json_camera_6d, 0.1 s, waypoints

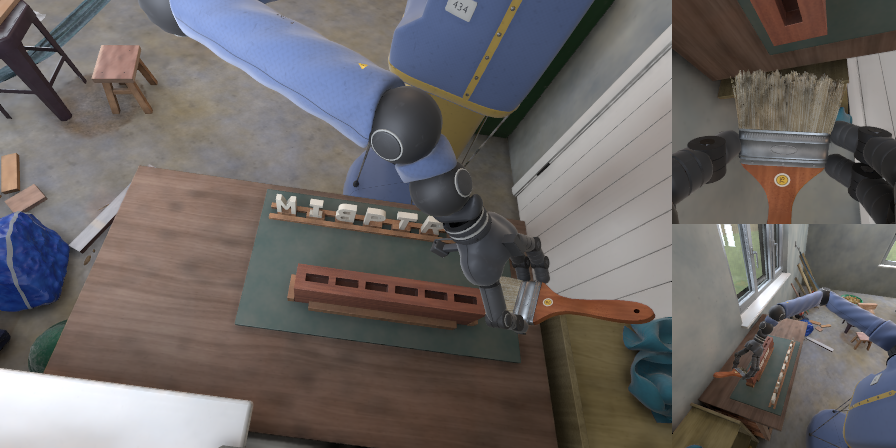R 305 119 569, 65 63 43, 47 -77 44, 70, tips 0 -47 176, 15 46 178, -15 46 178. Base. Camera 736, 8 -45 -89
{"arm": {"position": [0.305, 0.119, 0.569], "rotation": [-0.606, 0.084, 0.791, 0.465, -0.769, 0.438], "gripper": 0.070, "thumb": [0.000, -0.047, 0.176], "index": [0.015, 0.046, 0.178], "middle": [-0.015, 0.046, 0.178]}, "base": [0.000, 0.000, 0.000]}

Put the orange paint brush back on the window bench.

{"arm": {"position": [0.269, 0.115, 0.566], "rotation": [-0.661, 0.087, 0.746, 0.400, -0.800, 0.447], "gripper": 0.056, "thumb": [0.000, -0.026, 0.172], "index": [0.015, 0.029, 0.175], "middle": [-0.015, 0.029, 0.175]}, "base": [0.001, 0.000, 0.000]}
